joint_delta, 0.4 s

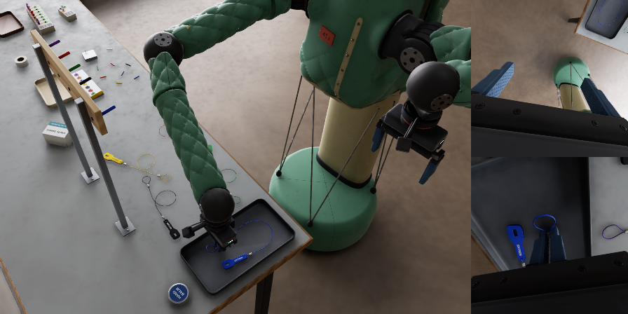R joints 89 9 -104 80 -89 76 -102, 811 162 822, 0 0 -100, -11 -99 0, 5. L joints -1 117 19 123 122 -90 37, 537 449 1231, 0 0 -100, 0 -100 0, 110. Torso joints 626. Camera 1201 650 1967, -44 -47 -77, -73 68 0

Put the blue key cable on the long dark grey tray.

R500500500499501501499528
